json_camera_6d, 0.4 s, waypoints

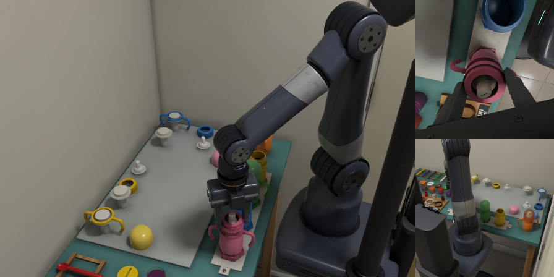R 58 196 1038, 2 82 58, 97 -15 18, 56. Base. Camera 883, -1 -82 -58
{"arm": {"position": [0.058, 0.196, 1.038], "rotation": [-0.229, -0.558, 0.798, 0.973, -0.149, 0.176], "gripper": 0.056}, "base": [0.000, 0.000, 0.000]}

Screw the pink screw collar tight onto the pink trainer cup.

{"arm": {"position": [0.059, 0.203, 1.043], "rotation": [-0.126, -0.567, 0.814, 0.992, -0.086, 0.093], "gripper": 0.054}, "base": [0.000, 0.000, 0.000]}
